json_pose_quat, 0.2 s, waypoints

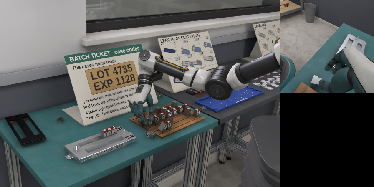R 471 -349 73, -35 19 -92, 47 88 0, 13, tips 15 27 124, 15 67 125, 6 43 74, -10 40 66, -22 39 59. Base. Camera 335 744 637, 14 -91 -38, -98 -18 5
{"arm": {"position": [0.471, -0.349, 0.073], "rotation": [0.196, -0.236, -0.950, -0.050], "gripper": 0.013, "thumb": [0.015, 0.027, 0.124], "index": [0.015, 0.067, 0.125], "middle": [0.006, 0.043, 0.074], "ring": [-0.010, 0.040, 0.066], "little": [-0.022, 0.039, 0.059]}, "base": [0.000, 0.000, 0.000]}

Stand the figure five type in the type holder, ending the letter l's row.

{"arm": {"position": [0.469, -0.350, 0.064], "rotation": [0.200, -0.225, -0.952, -0.046], "index": [0.015, 0.067, 0.126], "middle": [0.006, 0.044, 0.074], "little": [-0.021, 0.039, 0.059]}}
